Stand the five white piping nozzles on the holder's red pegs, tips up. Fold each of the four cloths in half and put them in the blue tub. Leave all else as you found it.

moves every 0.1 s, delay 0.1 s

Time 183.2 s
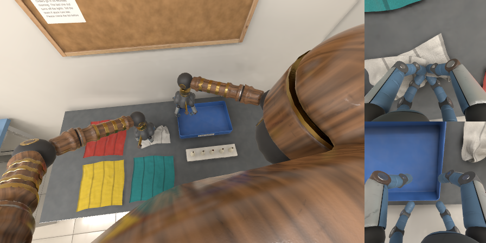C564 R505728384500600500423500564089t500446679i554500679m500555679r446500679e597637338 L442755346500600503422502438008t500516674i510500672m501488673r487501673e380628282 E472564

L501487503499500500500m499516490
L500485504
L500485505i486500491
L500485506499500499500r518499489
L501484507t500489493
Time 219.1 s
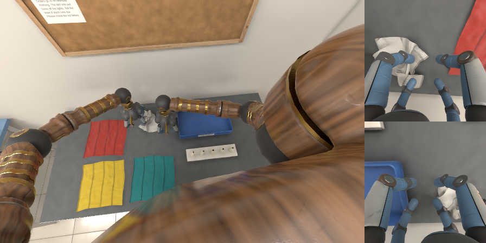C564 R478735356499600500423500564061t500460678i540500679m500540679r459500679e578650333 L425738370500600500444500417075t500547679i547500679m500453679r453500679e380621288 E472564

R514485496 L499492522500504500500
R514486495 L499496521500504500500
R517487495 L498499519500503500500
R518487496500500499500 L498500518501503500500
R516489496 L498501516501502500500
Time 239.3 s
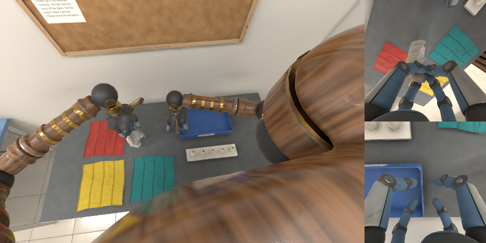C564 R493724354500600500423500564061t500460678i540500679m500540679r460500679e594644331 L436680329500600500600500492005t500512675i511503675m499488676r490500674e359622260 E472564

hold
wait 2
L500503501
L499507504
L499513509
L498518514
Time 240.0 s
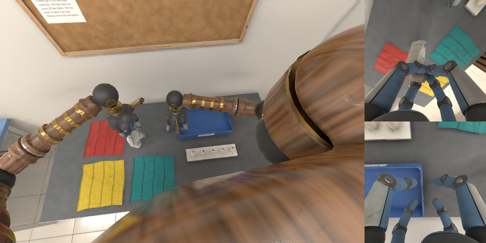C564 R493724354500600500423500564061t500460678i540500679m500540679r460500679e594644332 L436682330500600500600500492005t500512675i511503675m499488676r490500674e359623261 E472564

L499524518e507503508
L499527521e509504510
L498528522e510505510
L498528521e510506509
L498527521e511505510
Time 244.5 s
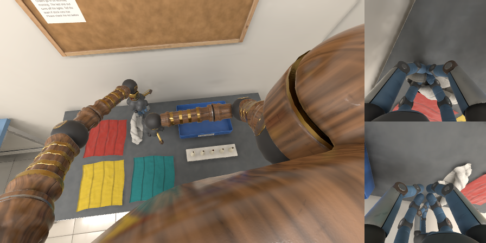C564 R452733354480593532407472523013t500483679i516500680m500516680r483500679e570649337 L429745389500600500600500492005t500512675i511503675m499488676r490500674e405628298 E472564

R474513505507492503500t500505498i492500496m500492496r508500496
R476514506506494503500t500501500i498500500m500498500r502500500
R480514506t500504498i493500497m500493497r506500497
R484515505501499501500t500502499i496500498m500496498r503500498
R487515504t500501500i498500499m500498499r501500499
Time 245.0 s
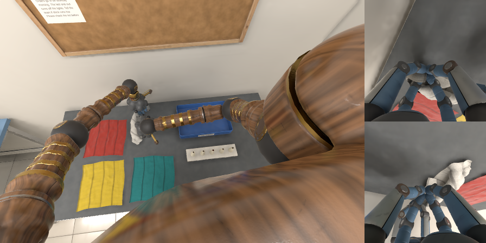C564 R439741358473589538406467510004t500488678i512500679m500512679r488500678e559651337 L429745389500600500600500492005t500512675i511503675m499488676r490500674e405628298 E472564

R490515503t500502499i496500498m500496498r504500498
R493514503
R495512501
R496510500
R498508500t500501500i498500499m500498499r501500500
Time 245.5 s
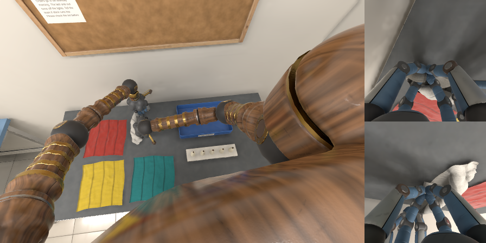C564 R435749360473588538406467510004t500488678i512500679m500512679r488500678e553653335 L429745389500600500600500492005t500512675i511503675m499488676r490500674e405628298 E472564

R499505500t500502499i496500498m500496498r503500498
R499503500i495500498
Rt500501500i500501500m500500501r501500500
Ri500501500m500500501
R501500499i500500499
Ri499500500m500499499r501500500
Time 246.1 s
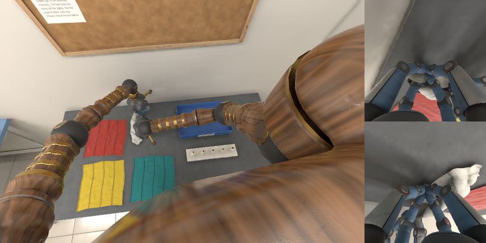C564 R434751360473588538406467510006t500487679i513500679m500513680r487500679e551653334 L429745389500600500600500492005t500512675i511503675m499488676r490500674e405628298 E472564

hold
Ri499500500
hold
hold
R500500499
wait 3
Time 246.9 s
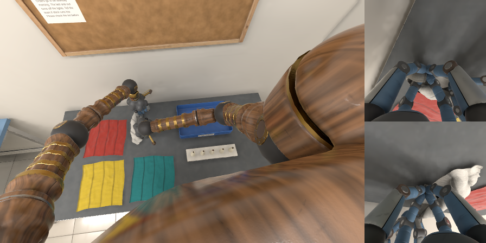C564 R434752360473588538406467510006t500487679i513500680m500513679r487500679e551653334 L429745389500600500600500492005t500512675i511503675m499488676r490500674e405628298 E472564

R500500499
hold
hold
hold
R501500499
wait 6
R502500500
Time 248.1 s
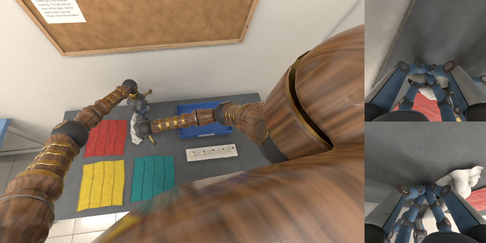C564 R434752360473588538406467510006t500487679i513500680m500513679r487500679e551653334 L429745389500600500600500492005t500512675i511503675m499488676r490500674e405628298 E472564

R504500500
R506499500
R507499500
R509500501
R510500501
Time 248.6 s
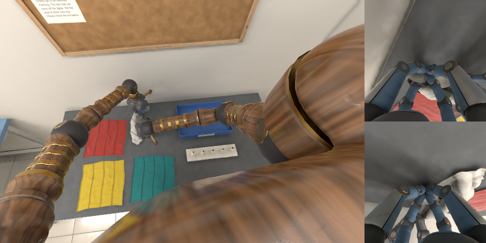C564 R437753361473588538406467510006t500487679i513500680m500513679r487500679e553653334 L429745389500600500600500492005t500512675i511503675m499488676r490500674e405628298 E472564

R510499501
R510500500
R510500501
R510500500
R510501501
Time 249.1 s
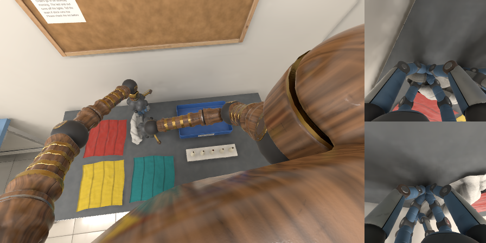C564 R442753362473588538406467510006t500488679i513500680m500513679r487500679e558653334 L429745389500600500600500492005t500512675i511503675m499488676r490500674e405628298 E472564

R509501501
R509501500
R507501500
hold
Ri499498499
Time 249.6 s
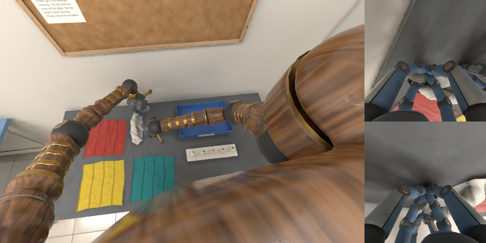C564 R446753362472588538406466510005t500489678i512501679m500513680r487501679e562652335 L429745389500600500600500492005t500512675i511503675m499488676r490500674e405628299 E472564

hold
Rt500499501
R500499499
R500498500t500498501i499499500
R499497500
R498495499
R495492499
R493490499t500501499
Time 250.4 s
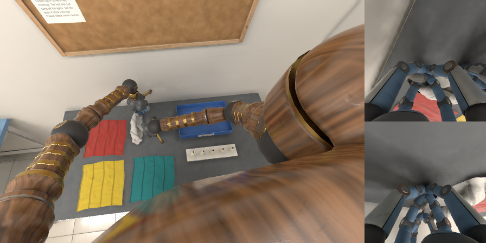C564 R446752362473588538406467510006t500487679i513500680m500513680r487500679e562652335 L429745389500600500600500492005t500512675i511503675m499488676r490500674e405628298 E472564

R490492499
R489494499
R488497499t500501500
R487498499
R487500498
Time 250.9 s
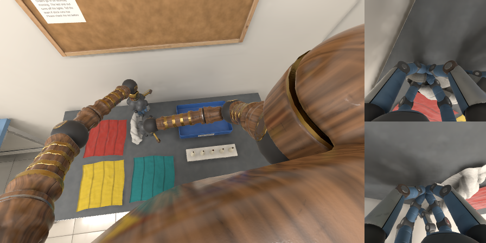C564 R441749363473588538406467510006t500487679i513500679m500513680r487500679e558652336 L429745389500600500600500492005t500512675i511503675m499488676r490500674e405628298 E472564

R487502498
R490505498
R494507499
R497507499
R499505500
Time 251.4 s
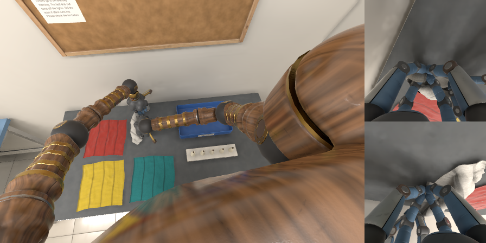C564 R435751362473589538406467510006t500487679i513500680m500513680r487500679e552653334 L429745389500600500600500492005t500512675i511503675m499488676r490500674e405628298 E472564

R500504499
R500503499
hold
hold
hold
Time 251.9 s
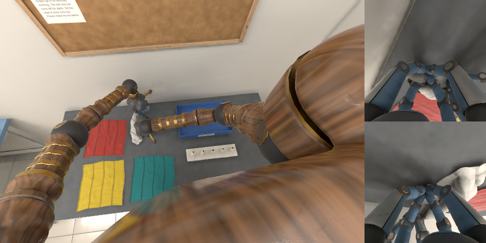C564 R434753363473588538406467510005t500488679i512501679m500513680r487500679e551654334 L429745389500600500600500492005t500512675i511503675m499488676r490500674e404628299 E472564

Ri499499499
hold
hold
Ri498499499
hold
Ri498498499
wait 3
Ri497498499
hold
hold
R500501499
R501501499
R503501499
R505501499
R507501500
R509501501
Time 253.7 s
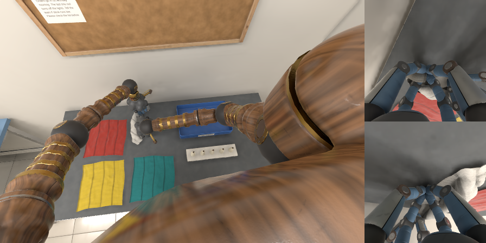C564 R436753363473588538406467510004t500489678i512501679m500513680r487501679e552654334 L429745389500600500600500492005t500512675i511503675m499488676r490500674e405628298 E472564

R511501501t500498501
R511501501i498497499
R511501502
R510501502
R510501502
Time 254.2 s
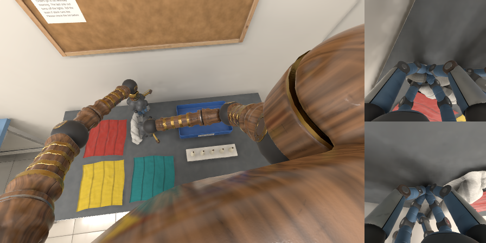C564 R440753364472588538406466510004t500489678i512501679m500513680r487501679e556653334 L429745389500600500600500492005t500512675i511503675m499488676r490500674e405628299 E472564

R510501501i498496498
R511501501t500497501
R511501501
R509501501
R508501501i497497499
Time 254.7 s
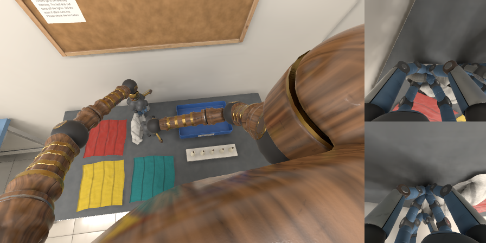C564 R445753364473588538406466510005t500489678i512500678m500513680r487500679e561653334 L429745389500600500600500492005t500512675i511503675m499488676r490500674e405628299 E472564

R506501500t500497502
hold
Ri497497499
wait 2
R503502500
R504501500
R507501501t500496502
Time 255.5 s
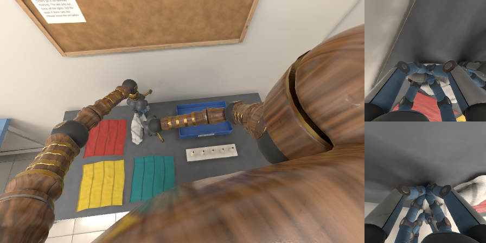C564 R446753365472588538406466510005t500489678i512500679m500513680r487500679e563652334 L429745389500600500600500492005t500512675i511503675m499488676r490500674e405628299 E472564

R509501503
R510501504
R511502503t500496502
R511501503i498497499
R510501504
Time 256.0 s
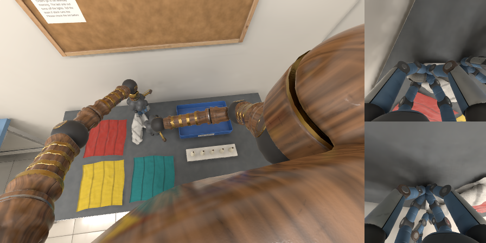C564 R450753366472588538406466510005t500489678i512500679m500513680r487500679e566651335 L429745389500600500600500492005t500512675i511503675m499488676r490500674e405628299 E472564

R510501504
R510502504i498497499
R510502504t500496502
R510501505t500496503
R510501506
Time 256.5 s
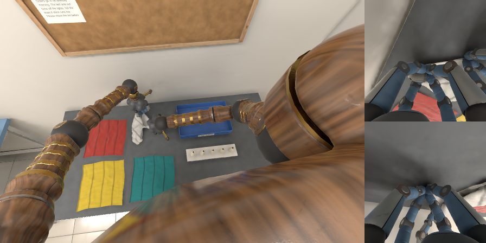C564 R454753368472588538406466510005t500489678i512500679m500513680r487500679e570650336 L429745389500600500600500492005t500512675i511503675m499488676r490500674e405628299 E472564

R510502506
R509502505i499499499
R509501505t500495502i500500499
R510501506t500494502
R510501506
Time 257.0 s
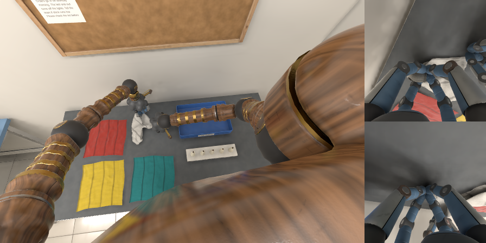C564 R459753371472588538406466510004t500489679i513500679m500513680r487501680e573649337 L429745389500600500600500492005t500512675i511503675m499488676r490500674e405628299 E472564

R509501506t500494503i499499500
R508501506
R507501506
R507501505
R506502504
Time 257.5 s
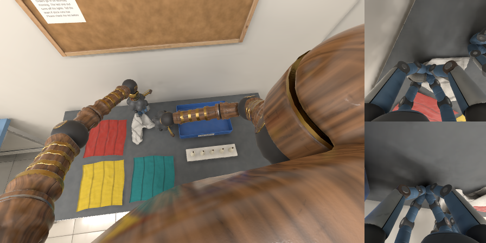C564 R462753374472588538406466510005t500489679i513500679m500513680r487500680e576647338 L429745389500600500600500492005t500512675i511503675m499488676r490500674e404628299 E472564

R504501503t500494503
R503501502
hold
hold
R502499500t500488502i504500499m500504499r496500499 L499495498501501500500
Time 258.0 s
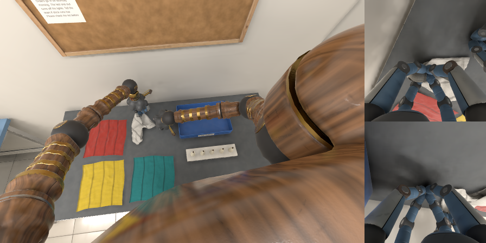C564 R464753375472588538406466510005t500489679i513500679m500513680r487500680e577646338 L429745389500600500600500492005t500512675i511503675m499488676r490500674e405628299 E472564

R502496499t500480502i510500499m500510499r490500499 L499491496501502500500
R502491498t500474501i515500500m500515500r485500500 L499485494500504500500
R502486497501500499500t500472500i518500501m500518501r482500501 L498479493500506500500
R502481497t500484499i514500501m500514501r486500501 L498472492500508500500
R501478496t500500499 L498467490500509500500e477490495
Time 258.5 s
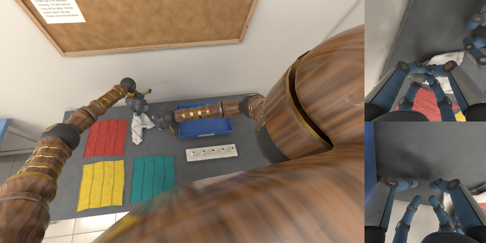C564 R465748375473588539406467510051t500458680i529500679m500529679r471500679e579645338 L428738387500600501599500484005t500512675i511503675m499488676r490500674e398627295 E472564

R501476496t500509499r496500500 L497465489500511500500e476487495
R502476497 L497465489499512499500e478487495
R501478497 L498466489499512499500e481488496
R501481496 L498469489499512500500e483488497
R502483496 L498472489499513500500e485487498
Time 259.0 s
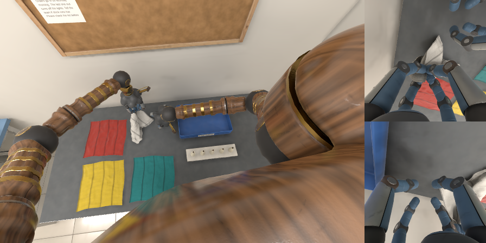C564 R466736374473588539406467510050t500465678i535500679m500535679r465500679e583642341 L428720382500600501593500464004t500512675i511503675m499488676r490500674e384621291 E472564

R502485495499500501500 L497474489499513500500
R501487495498501503500 L497475489499513500500
R501487495498501505500 L498476489499513500500
R501487495497501506500 L498478489499513500500
R501488495496502507500 L498478490500514499500
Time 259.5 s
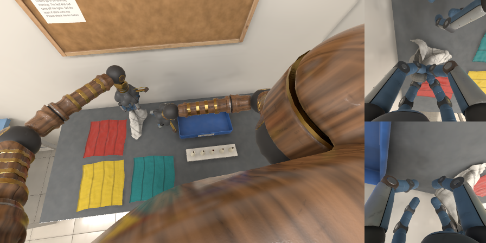C564 R467729371469588537408463512050t500465678i535500679m500535679r465500679e588639341 L426706376500600501581501442004t500512675i511503675m499488676r491500674e375616288 E472564

R501489496495502509500 L498479490500514499500e489487499
R500489495495502510500 L498480489499514500500e490486500
R501489495495502510500 L498481490499514500500e491487500
R501490495494502511500 L499482490500514500500e491488499
R501491494494502512500 L498482490500514500500
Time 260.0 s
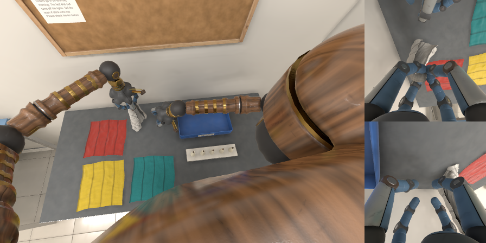C564 R466723369456584530416449520050t500465678i535500679m500535679r465500679e597638337 L425695371500600501563500422004t500512675i511503675m499488675r491500674e368609286 E472564

R500492494494503512500 L498482489499514500500
R500492495494503512500 L498482489499514500500
R500493494493502512500 L498483490500514500500
R500494494494502511500 L498483490500514500500
R500495495494502511500 L498483490500514500500
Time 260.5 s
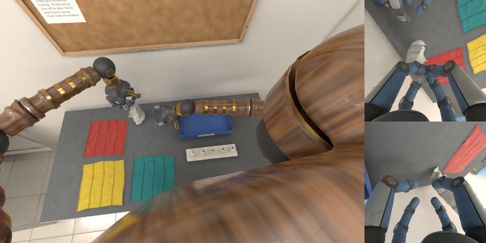C564 R466719367439576523431435531050t500465678i535500679m500535679r465500679e606637330 L424686366500600501540501408004t500512675i511503675m499489675r491500674e362603284 E472564

R500496494495501510500 L499483491499514500500e493486500
R500497494495501509500 L499483491499514500500e493485500
R499497494495501508500 L499482491500514500500e493486499
R499497494495501508500 L498483491500514500500
R499498493495501507500 L498483490499514500500
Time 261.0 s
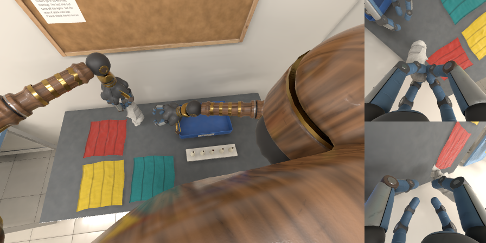C564 R465717364427566518444427539050t500465678i535500679m500535679r465500679e611635327 L424677362500600501514501401004t500512675i511503675m499489675r491500674e357596282 E472564

R499498493495500507500 L499483490499514500500
R498498494494500506500 L499483491500514500500
R498498494494500506500 L499483492500514499500
R498498493494499506500 L499484492500514499500
R498498493493499506500 L498484491500513500500e496487500
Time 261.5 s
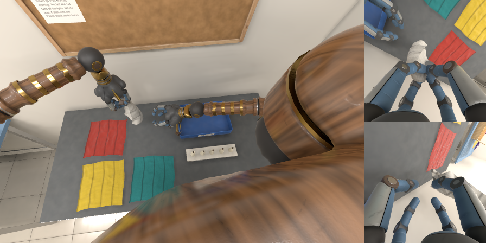C564 R464715361420558512453426548050t500465678i535500679m500535679r465500679e613632330 L423668358501600500487500401004t500512675i511503675m499489675r491500674e354590280 E472564

R497498493493499505500 L499484491499513500500e495484500
R497498493493499505500 L499484492499514500500
R497498494492499505500 L499484491500514500500
R497499493492498505500 L499485491500514500500
R496499492492498504500 L499485492500514500500
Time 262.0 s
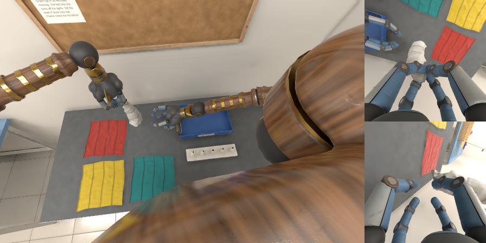C564 R462715358414551503460429558050t500465678i535500679m500535679r465500679e610623342 L423660354500600500461500408003t500512675i511503675m499489675r491500674e351583279 E472564

R496499494493498504500 L499485492500513500500
R497499494493498504500 L499487493500512500500
R497499494494498503500 L500489494500510500500
R497499495496499502500 L500491495500508500500
R498499496497499502500 L500493495499507500500
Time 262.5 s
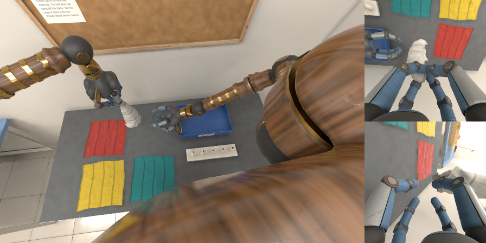C564 R461714355411545494462434565050t500465678i535500679m500535679r465500679e601612357 L423653351500600500442500419003t500512675i511503675m499489675r491500674e349578277 E472564

R499499496497499501500 L500495496499505500500
R499499497 L500496497500503500500
hold
R500499498500500501500
hold
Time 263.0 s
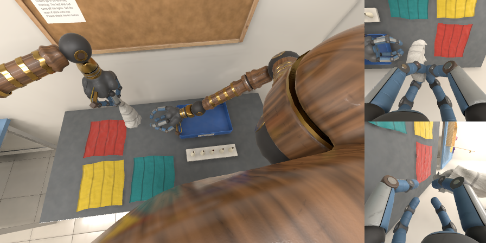C564 R460714354410543492463436567050t500465678i535500679m500535679r465500679e597610360 L423651350500600499436500423003t500512675i511503675m499489675r491500674e348577277 E472564

hold
hold
hold
hold
hold
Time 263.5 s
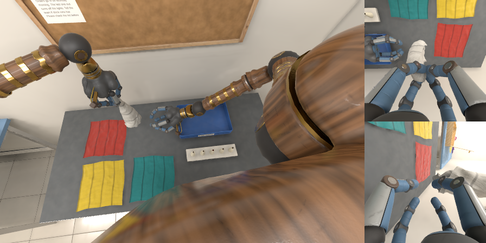C564 R460714354410543492463436567050t500465678i535500679m500535679r465500679e597610360 L423651350500600499436500423003t500512675i511503675m499489675r491500674e348577277 E472564

hold
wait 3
Ri499500500m500498500r501500500
Rt500504501i495500500m500494500r505500500 L500499498500501500500e500497501
R499498499 L500499498500503500500
R499496499t500505500i494500500m500494499r506500500 L500499499500506500500
